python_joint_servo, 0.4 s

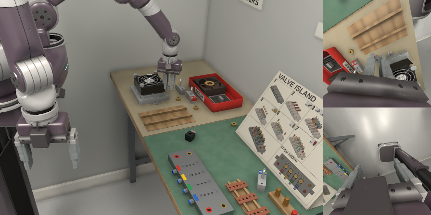R joints 45 13 4 148 1 15 41, 218 -344 299, 0 0 -100, -100 -6 0, 94. L joints 17 47 46 50 1 37 55, 505 327 125, 0 0 -100, -96 29 0, 18. Torso joints 915. Base. Camera 452 -876 799, 2 84 -55, 100 0 2
right.servo_j([0.784, 0.223, 0.072, 2.580, 0.011, 0.261, 0.712])
right.gripper.move(0.094)
left.servo_j([0.305, 0.820, 0.806, 0.867, 0.009, 0.645, 0.968])
left.gripper.move(0.018)
torso.move(0.915)
base.move(0.000, 0.000, 0.000)

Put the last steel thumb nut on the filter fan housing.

right.servo_j([0.783, 0.214, 0.067, 2.582, 0.010, 0.273, 0.713])
left.servo_j([0.401, 0.833, 0.782, 0.856, 0.008, 0.667, 1.817])
left.gripper.move(0.000)
torso.move(0.913)
